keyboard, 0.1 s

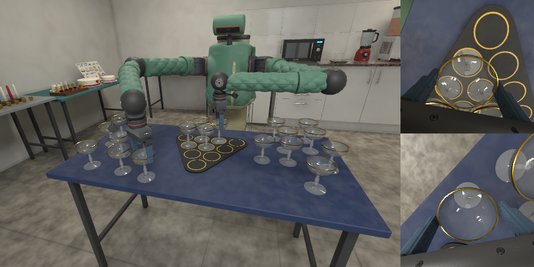R -234 392 672, 0 100 0, -69 0 72, 102. L 87 385 970, 0 100 0, 10 0 -99, 90. Base. Camera 1220, -1 42 91, 100 3 0

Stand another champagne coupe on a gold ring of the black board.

R> x15 L> z12
